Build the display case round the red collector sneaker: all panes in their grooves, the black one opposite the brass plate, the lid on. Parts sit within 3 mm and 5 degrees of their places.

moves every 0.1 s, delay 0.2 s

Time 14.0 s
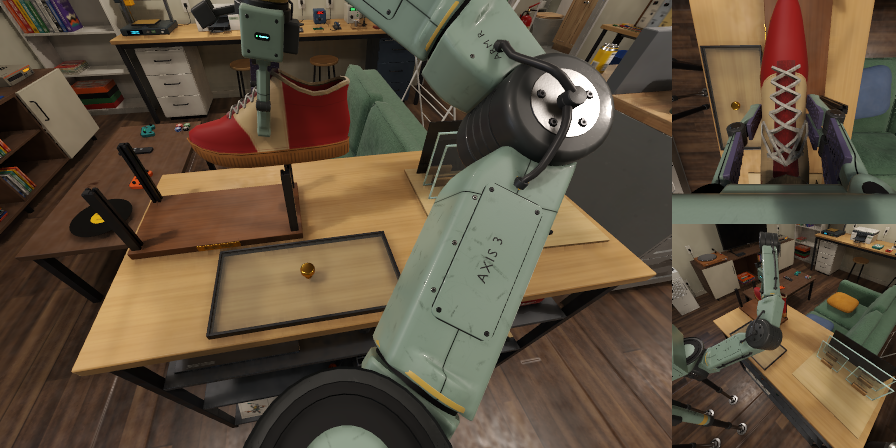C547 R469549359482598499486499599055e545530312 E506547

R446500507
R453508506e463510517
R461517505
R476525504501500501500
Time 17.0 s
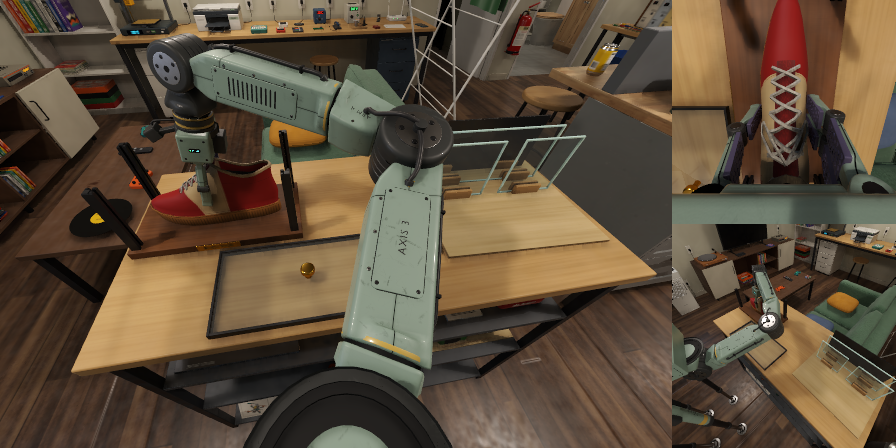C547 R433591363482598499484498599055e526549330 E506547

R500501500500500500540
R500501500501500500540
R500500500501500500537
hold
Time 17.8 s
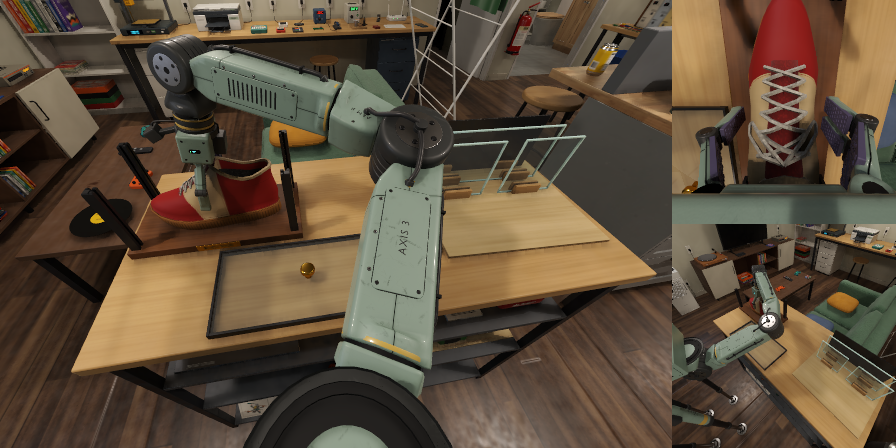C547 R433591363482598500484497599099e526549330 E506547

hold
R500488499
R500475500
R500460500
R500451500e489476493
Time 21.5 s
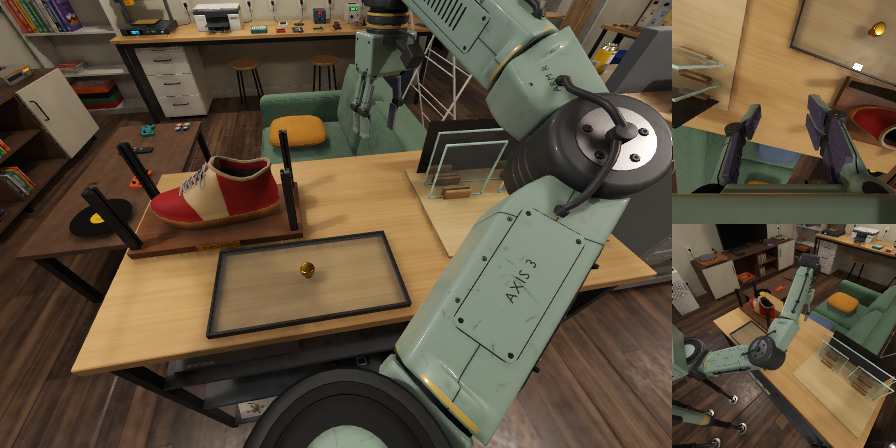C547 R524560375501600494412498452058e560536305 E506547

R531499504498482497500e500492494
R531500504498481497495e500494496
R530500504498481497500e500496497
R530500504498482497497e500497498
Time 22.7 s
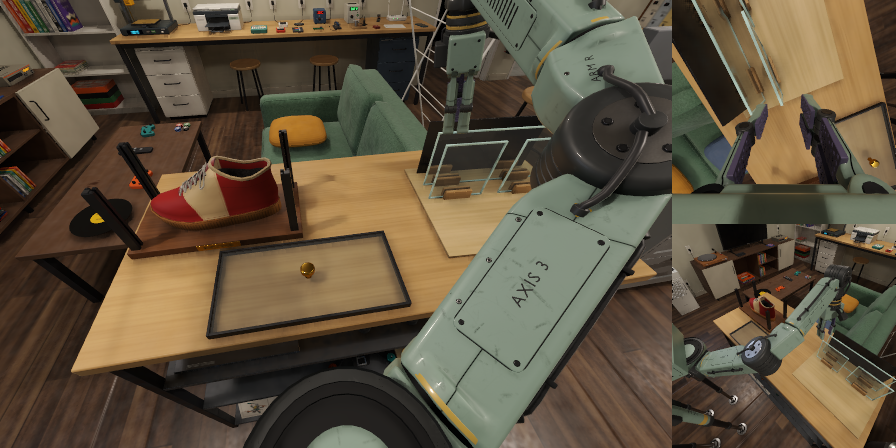C547 R564560380519598494476499403041e562532300 E506547

R529505505500482496500
R527509504500484497497
R519514503501488498500e511505491
R511517502501493499500
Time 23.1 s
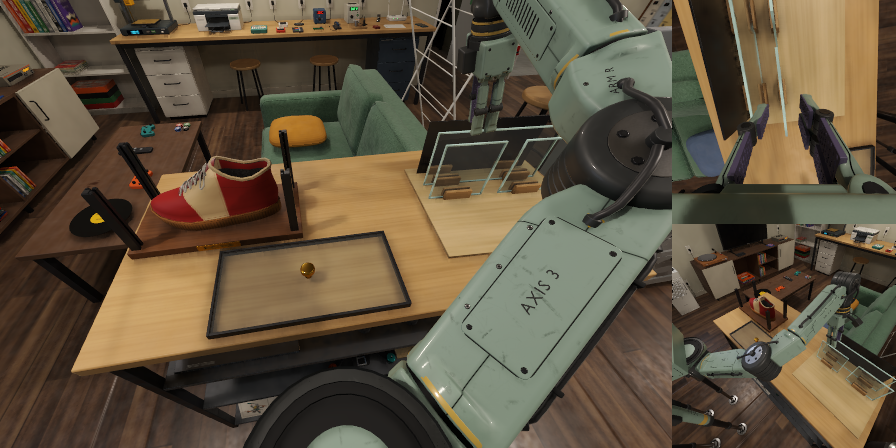C547 R577562382524597500503499400038e565534298 E506547

R505512500
hold
hold
hold
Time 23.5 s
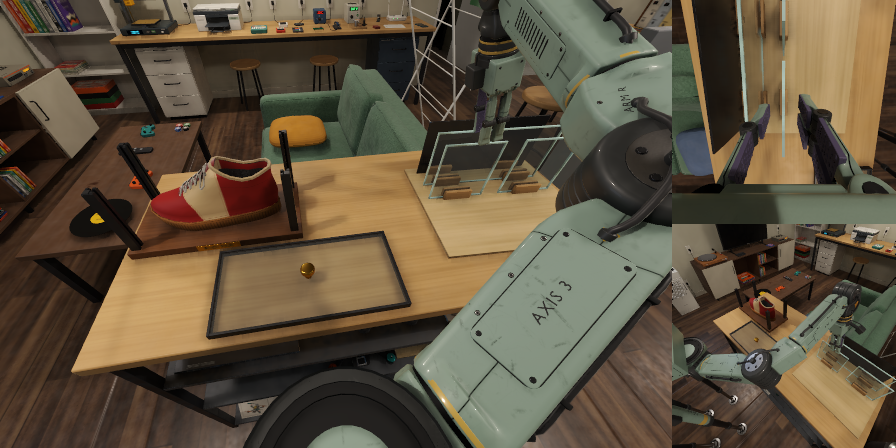C547 R581567383525597503512500401036e568537295 E506547

hold
R499509501500499500503
R499519501500499500487
R500531500
R500537500500500500477e511514495
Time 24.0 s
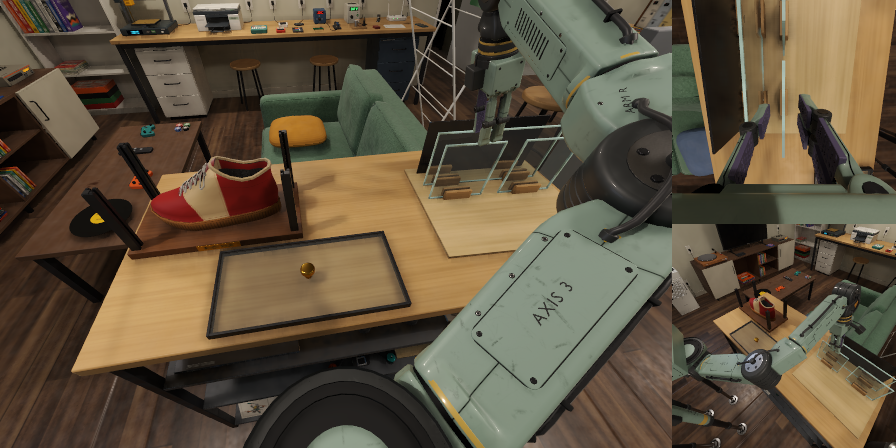C547 R581568383525597503512500401037e569538295 E506547

R501536500e510513495
R500530500e508512497
R500522499
R500515500
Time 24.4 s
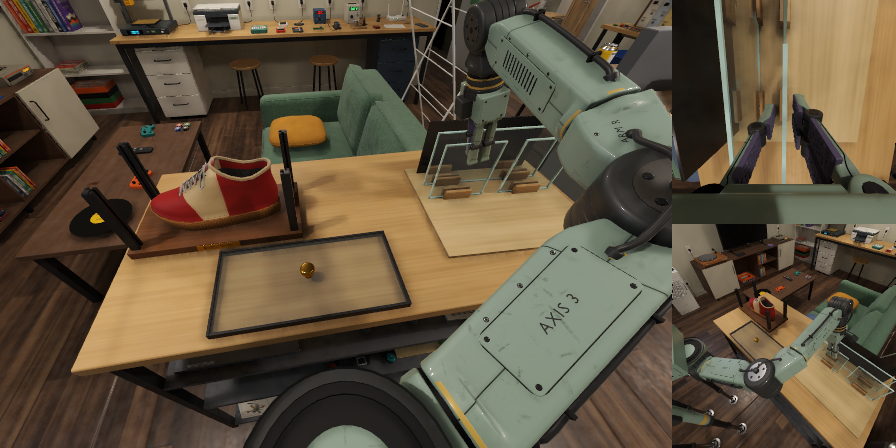C547 R581582383526597503513500401017e573543293 E506547

R500508500
hold
hold
R500499500500500500485
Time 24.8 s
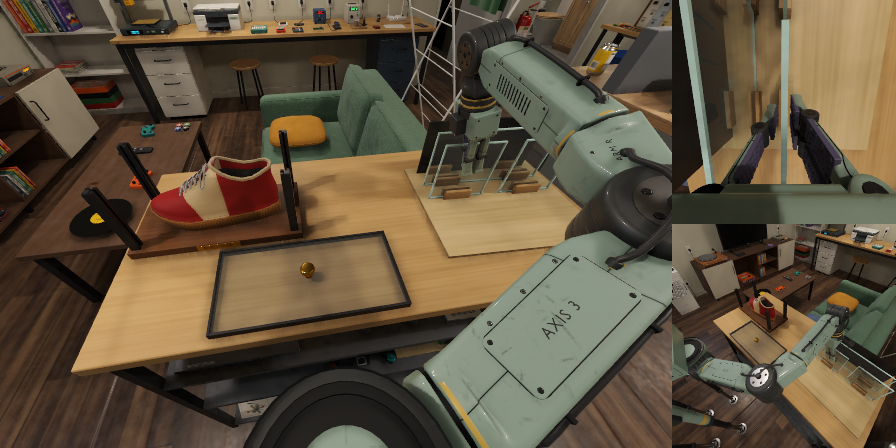C547 R581589383525597503513500401015e575547293 E506547

hold
hold
hold
hold
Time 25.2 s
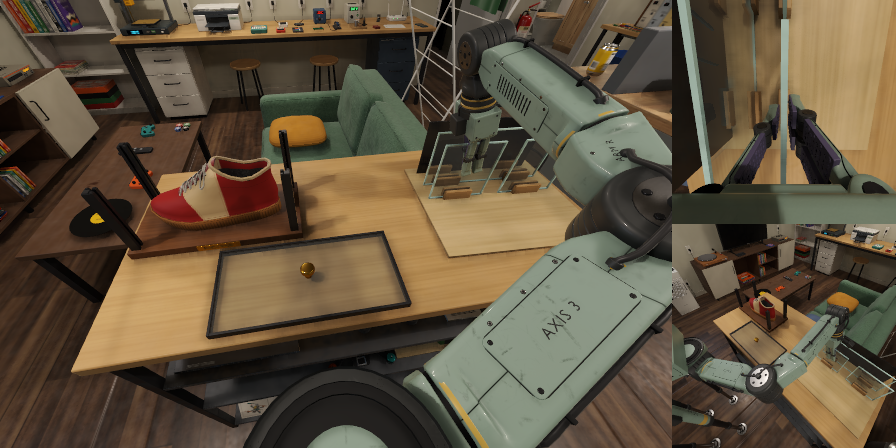C547 R581590383525597503512500401011e575547293 E506547

hold
hold
hold
R500488500
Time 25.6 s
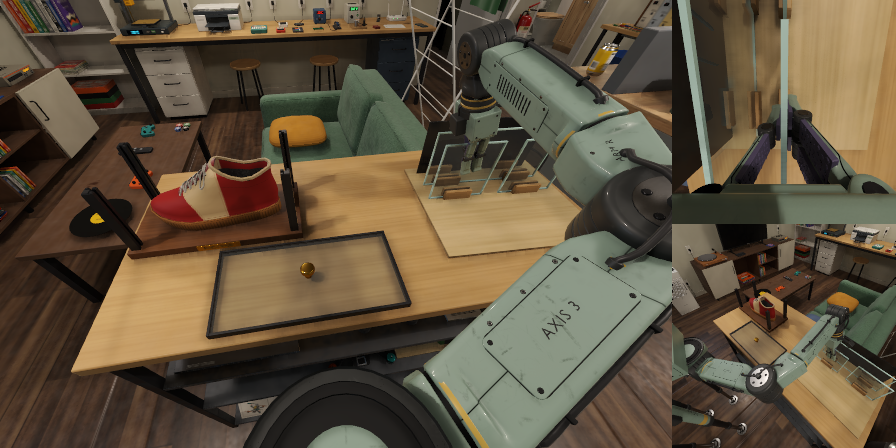C547 R581590383525597503512500401003e575547293 E506547

R499475500
R495461499500499500500e489481503
R488454498500497499500e486476503
R474457497500492499500e488478500
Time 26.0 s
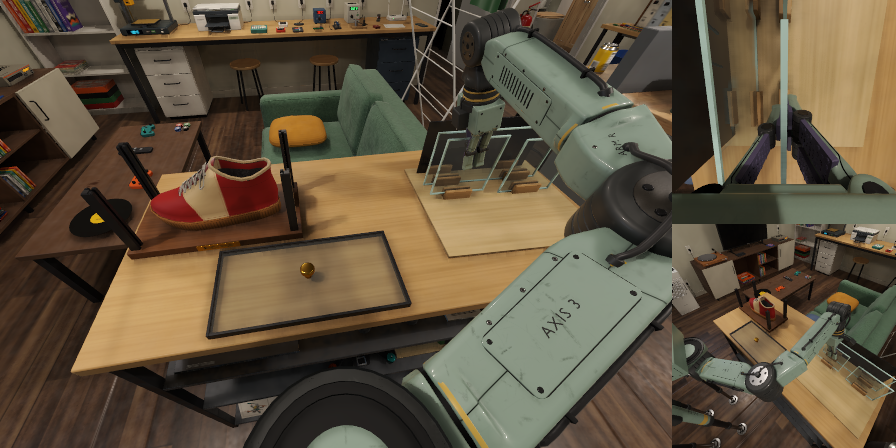C547 R581585383525597503513500401003e574545293 E506547

R460466495500488500500e491482498
R452476494500486500500e494486497
R450481493499485500500e494490498
R447483493499484501500e493491501
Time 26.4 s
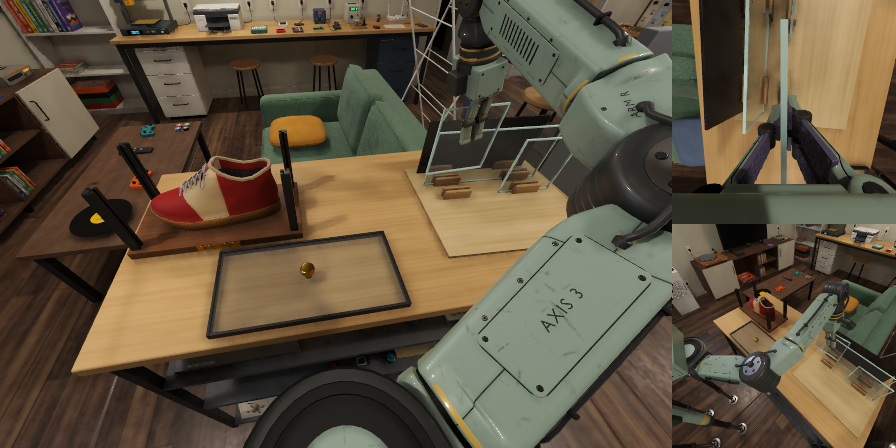C547 R570567382526596506523500403003e570536293 E506547

R448484493500484501500e492491502
R448484493500484501500e490491504
R448484493500484501500e488492507
R447484493499484500500e486491509
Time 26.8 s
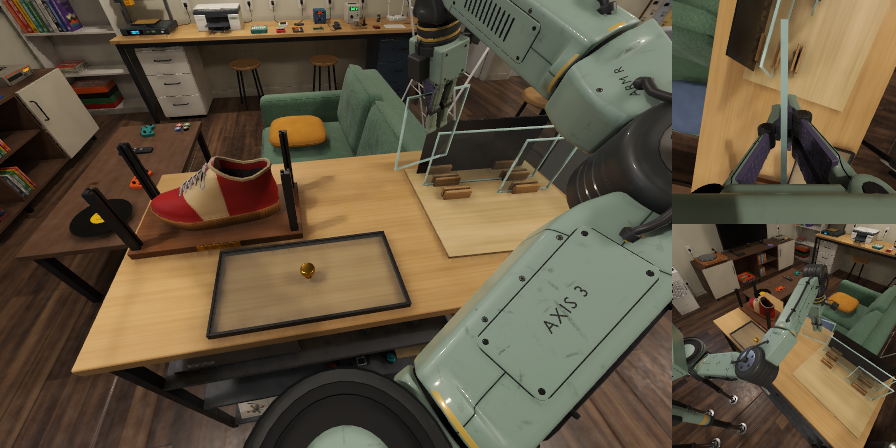C547 R548560379524596512545500411003e567531293 E506547

R447484493500484500500e485491510
R448484493500485501500e484492511
R447483493500484501500e481492512
R448484493500484500500e480492513
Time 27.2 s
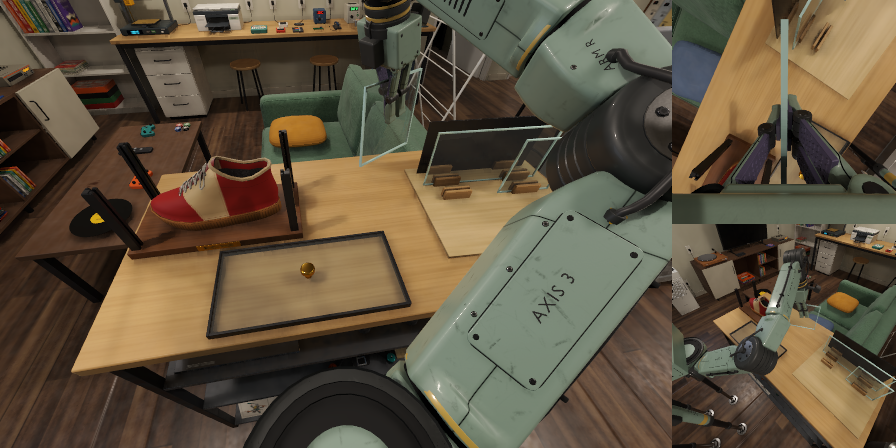C547 R526553376520596517565500424003e561527296 E506547

R452485494500485500500
R462488495500489501500
R474492496500492501500
R487496498
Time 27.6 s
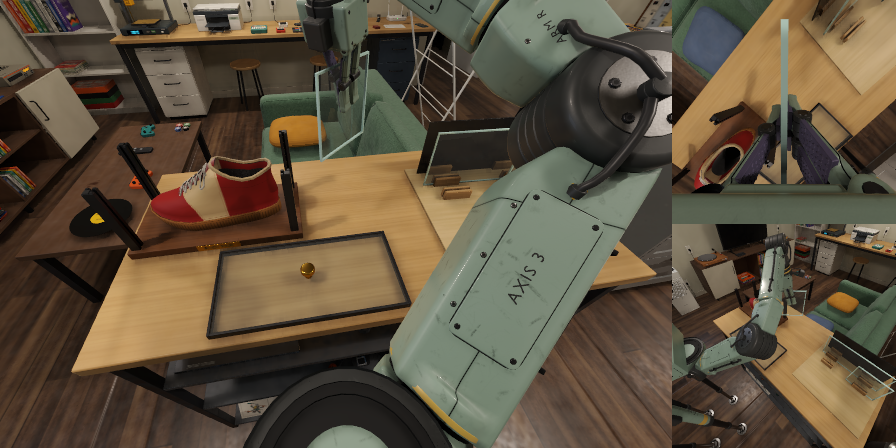C547 R506547373516596521579500439003e552524302 E506547

hold
hold
hold
R489500499500497500500
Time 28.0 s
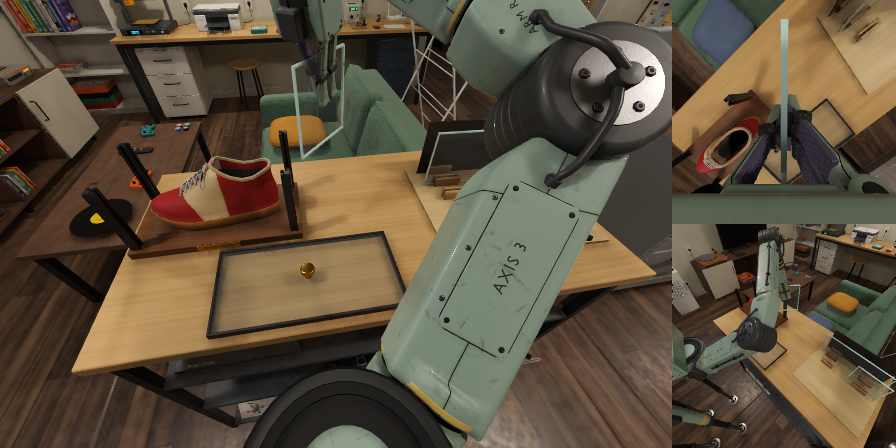C547 R496544372514597522585500447003e549524304 E506547

R475500497500495500500
R461500495500492500500
R452500493500490500500
R447500492500489500500
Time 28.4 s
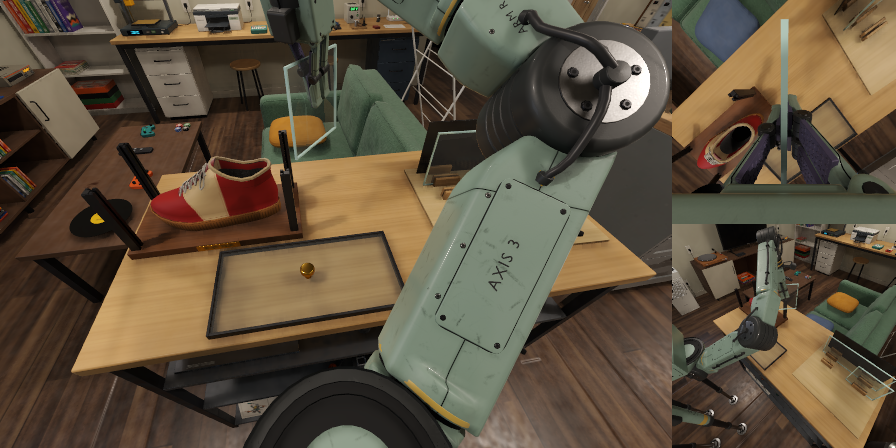C547 R491544371513597523587500450003e547524306 E506547

R446499493500489500500
R445499493500489500500
R445500492500489500500
R446500492500489501500
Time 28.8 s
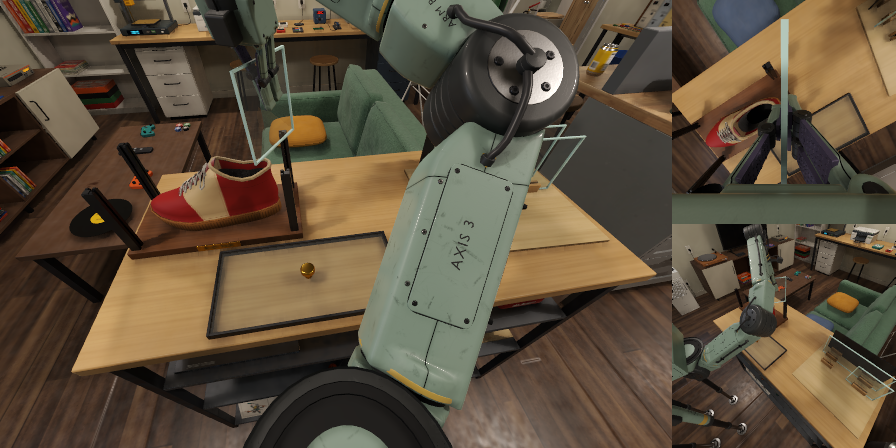C547 R473544369510597524592500462003e535524313 E506547

R446500492500489501500
R446500493500489501500
R446500493501489500500
R446500493501489500500
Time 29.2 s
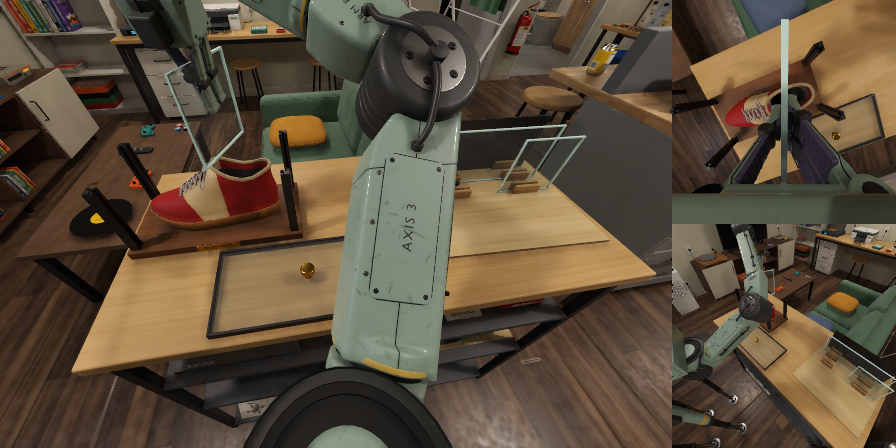C547 R446544365506597525598500479003e518524319 E506547

R445499492500489501500e455501500
R446499492500489501500e455500496
R446499492501489501500e454501494
R447500493501489501500e452503492
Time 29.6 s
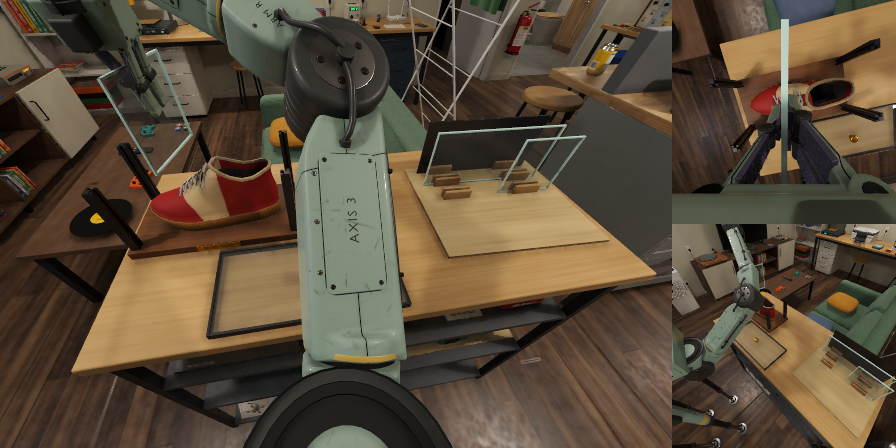C547 R423544362502597525600499495003e498526322 E506547

R449500494501490500500e453505488
R462502495501492500500e465504490
R476503497501495501500
R489503499
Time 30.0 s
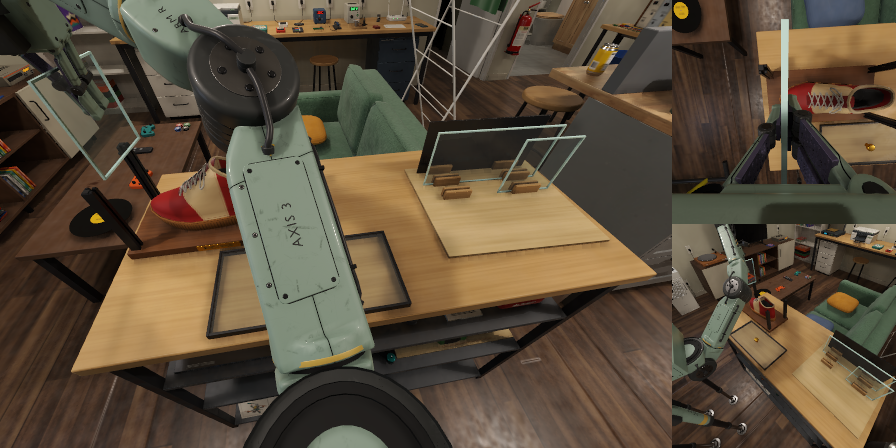C547 R400544359498597525599499511003e477527318 E506547

R497503500500499501500
hold
hold
hold
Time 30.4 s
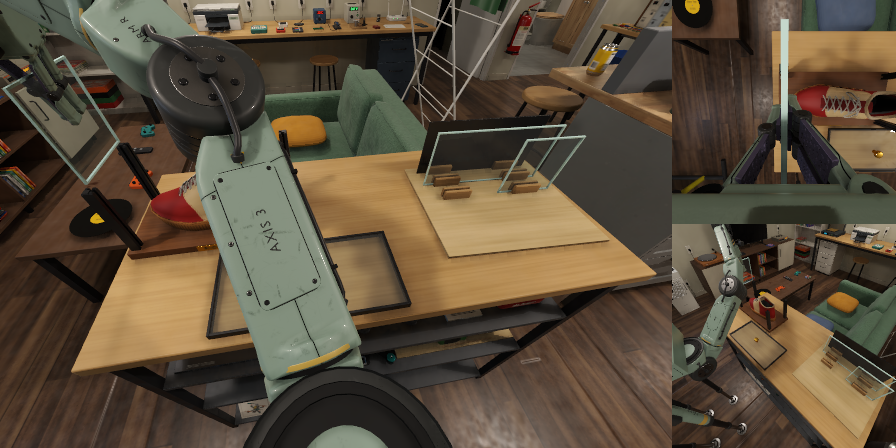C547 R393546358496597525599500516003e472528317 E506547

R500500500
R500502500
R500504500
R500506500
R499506500
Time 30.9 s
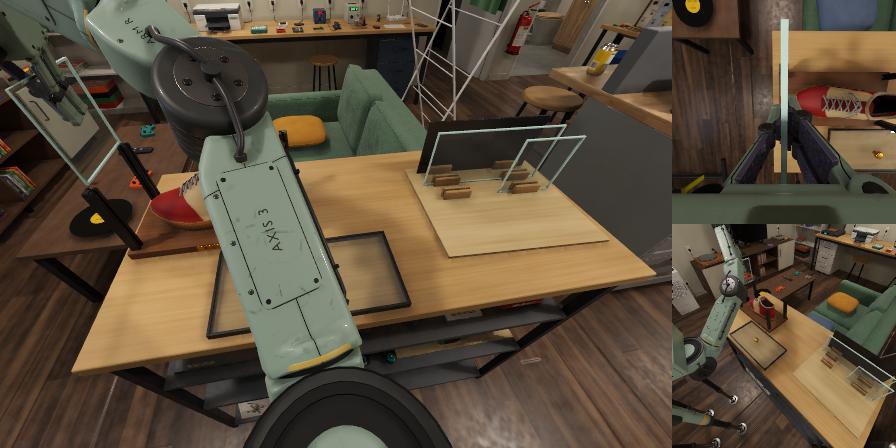C547 R394546358496597525599500516003e472528317 E506547

R499505500
R500505500
R500505500
hold
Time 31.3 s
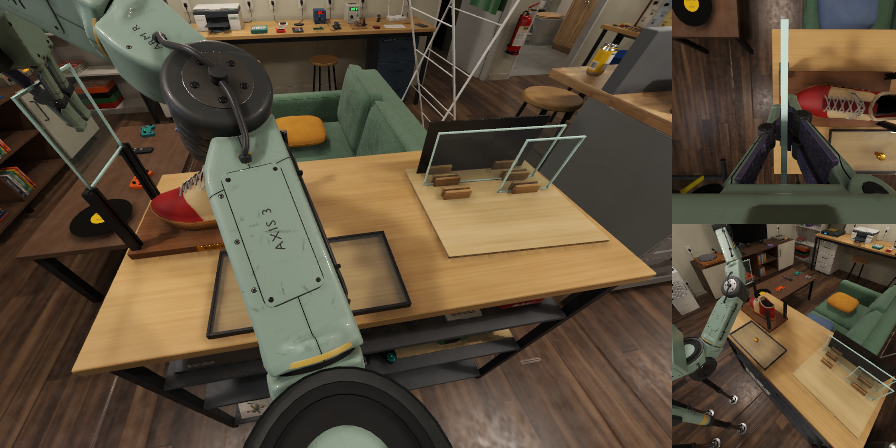C547 R393549358496597525599500516003e473529318 E506547

hold
hold
R500509500
R500520500
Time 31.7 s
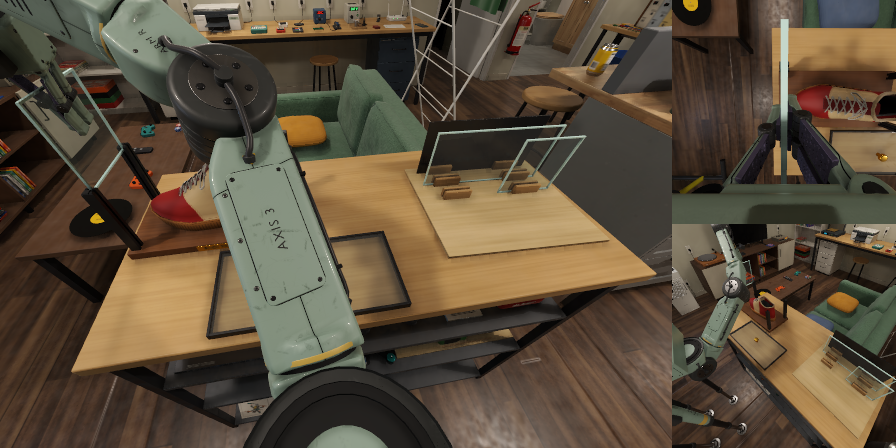C547 R393550358496597525599500516003e474530319 E506547

R500532501e513511511
R500537501e514513512
R501539500e513516513
R501540500e511518513
